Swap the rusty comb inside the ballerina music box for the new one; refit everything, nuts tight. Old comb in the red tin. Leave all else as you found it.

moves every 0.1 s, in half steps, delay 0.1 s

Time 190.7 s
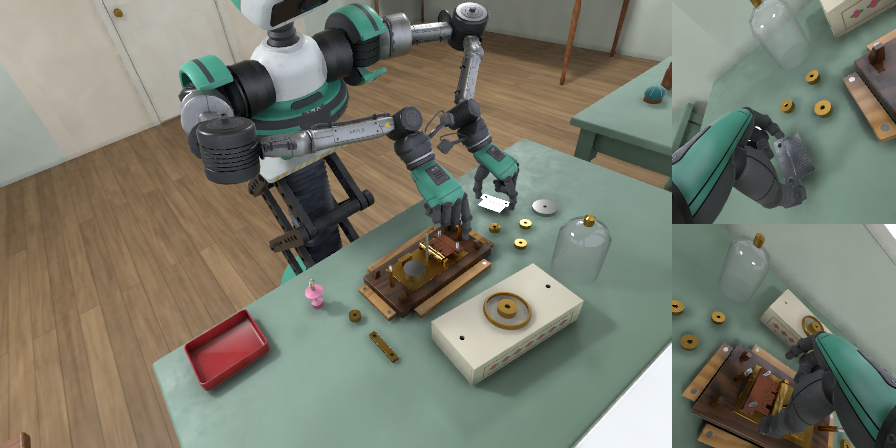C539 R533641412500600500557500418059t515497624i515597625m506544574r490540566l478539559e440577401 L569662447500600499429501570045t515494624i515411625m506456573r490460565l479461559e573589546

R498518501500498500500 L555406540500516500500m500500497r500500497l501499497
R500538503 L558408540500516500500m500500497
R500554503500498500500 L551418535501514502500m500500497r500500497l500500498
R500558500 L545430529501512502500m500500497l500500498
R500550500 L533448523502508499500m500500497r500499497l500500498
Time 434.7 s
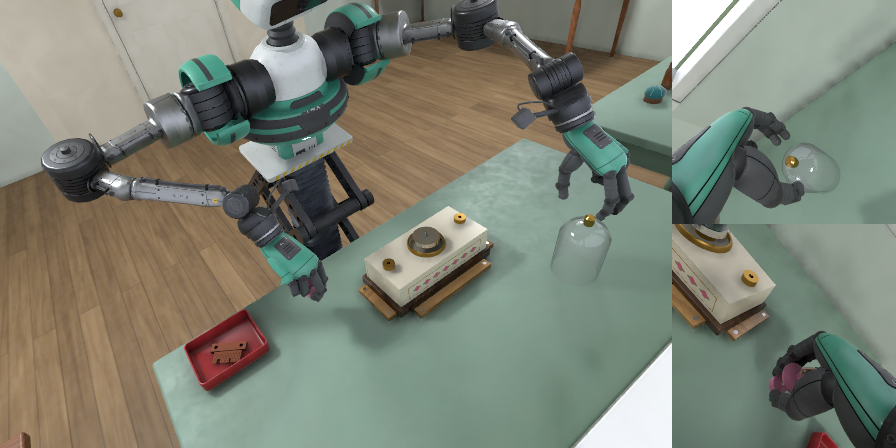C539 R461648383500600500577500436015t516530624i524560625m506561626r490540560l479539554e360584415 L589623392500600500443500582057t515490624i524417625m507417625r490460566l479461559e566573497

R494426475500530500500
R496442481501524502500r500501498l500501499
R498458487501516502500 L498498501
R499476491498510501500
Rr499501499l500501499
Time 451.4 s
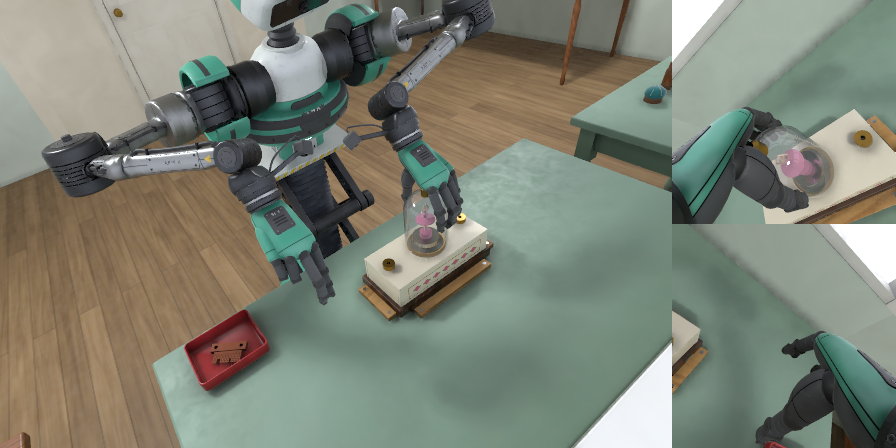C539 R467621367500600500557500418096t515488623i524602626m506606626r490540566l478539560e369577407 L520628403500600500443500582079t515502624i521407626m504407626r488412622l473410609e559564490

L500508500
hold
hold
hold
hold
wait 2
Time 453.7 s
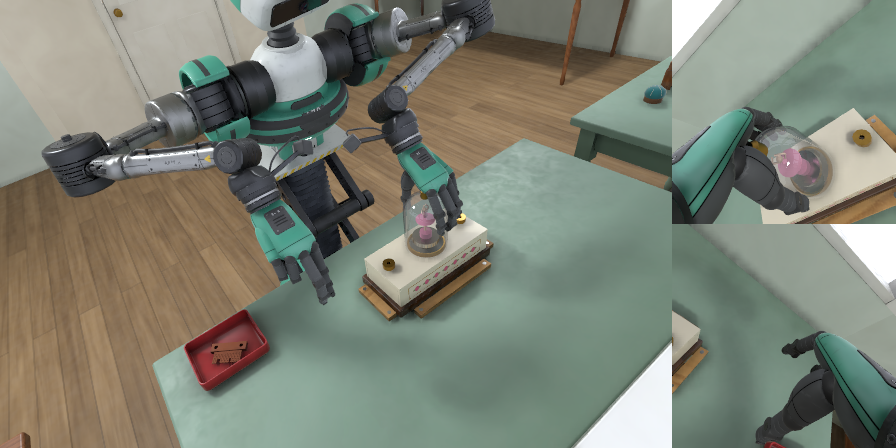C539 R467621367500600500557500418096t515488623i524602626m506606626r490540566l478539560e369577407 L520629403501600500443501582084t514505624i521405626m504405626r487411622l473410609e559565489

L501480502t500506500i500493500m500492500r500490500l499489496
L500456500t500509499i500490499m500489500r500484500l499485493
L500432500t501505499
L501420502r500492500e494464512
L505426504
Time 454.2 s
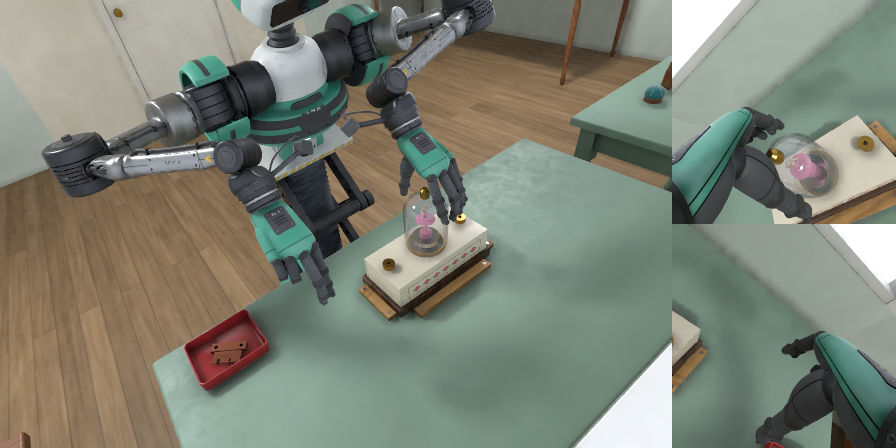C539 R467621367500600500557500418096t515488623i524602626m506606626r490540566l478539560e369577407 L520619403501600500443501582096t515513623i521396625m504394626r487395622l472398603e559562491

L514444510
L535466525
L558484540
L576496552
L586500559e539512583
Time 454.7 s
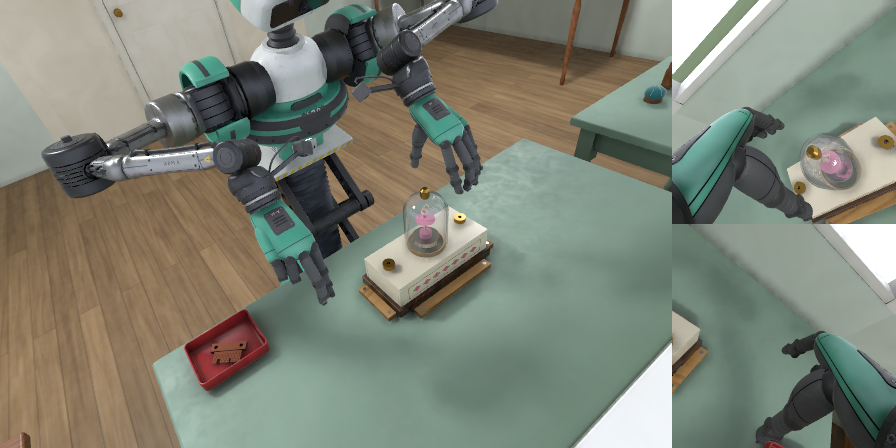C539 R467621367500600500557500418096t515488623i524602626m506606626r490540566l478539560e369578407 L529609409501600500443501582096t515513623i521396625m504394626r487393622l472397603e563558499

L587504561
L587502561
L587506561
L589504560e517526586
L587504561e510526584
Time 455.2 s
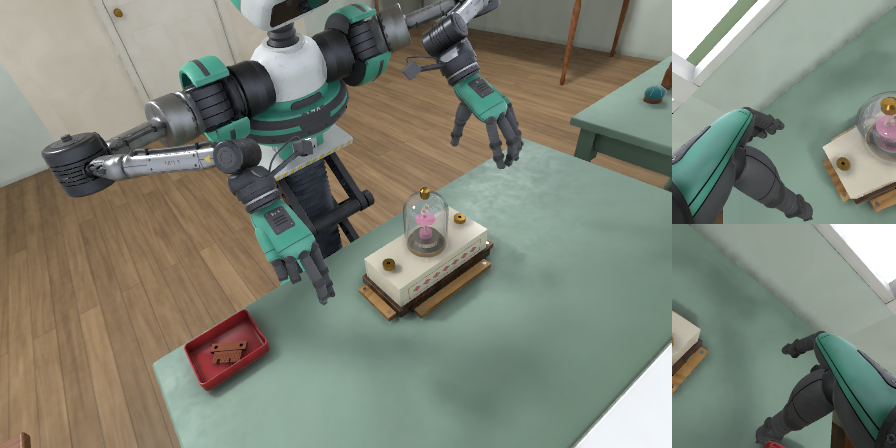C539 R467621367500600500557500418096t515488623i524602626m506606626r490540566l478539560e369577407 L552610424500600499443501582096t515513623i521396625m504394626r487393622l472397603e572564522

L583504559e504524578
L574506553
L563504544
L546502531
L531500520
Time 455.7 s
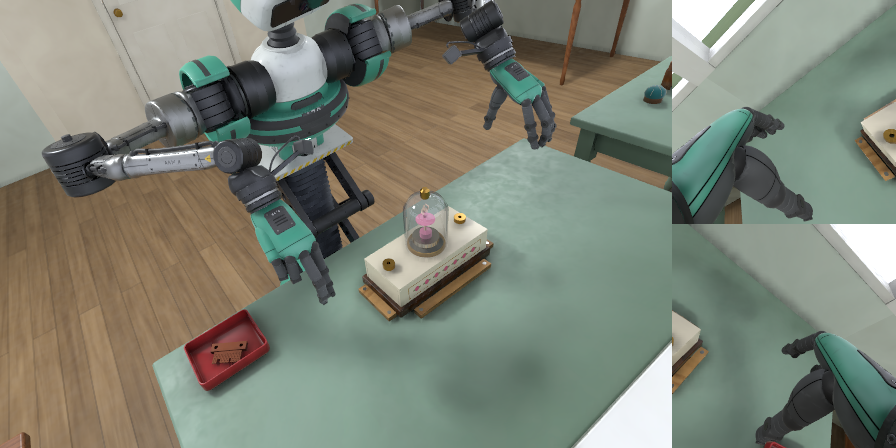C539 R467620367500600500557500418096t515488623i524602626m506606626r490540566l478539560e369578407 L571611438500600499443501582096t515513623i521396625m504394626r487393622l472397603e573571542

L515500511
hold
L500500500
hold
hold
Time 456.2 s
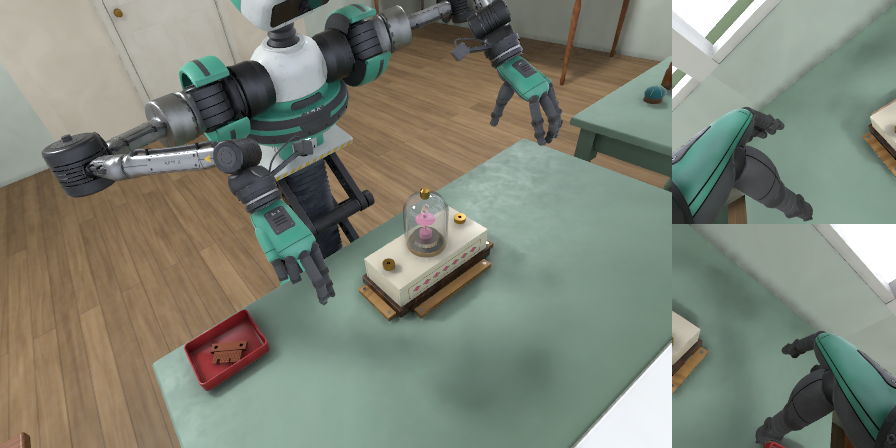C539 R467620367500600500557500418096t515488623i524602626m506606626r490540566l478539560e369577407 L574611440501600500443501582096t515513623i521396625m504394626r487393622l472397603e573572545

hold
hold
hold
hold
hold
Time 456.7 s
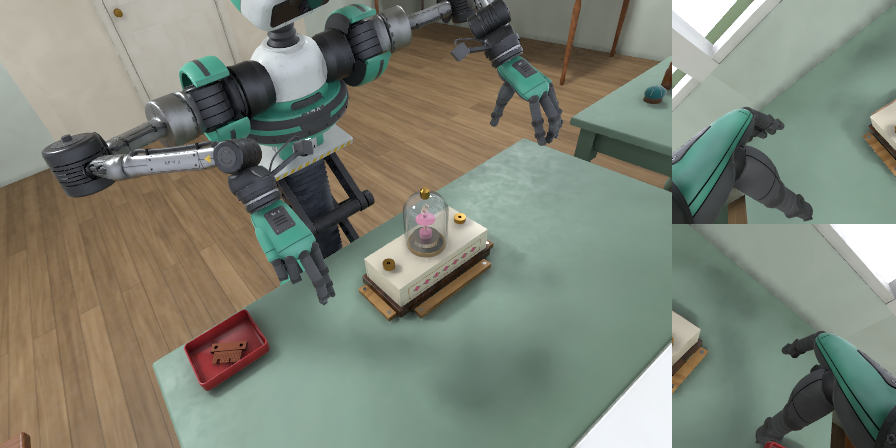C539 R467620367500600500557500418096t515488623i524602626m506606626r490540566l478539560e369577407 L574611440501600500443501582096t515513623i521396625m504394626r487393622l472397603e573572545

hold
hold
hold
hold
hold
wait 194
done
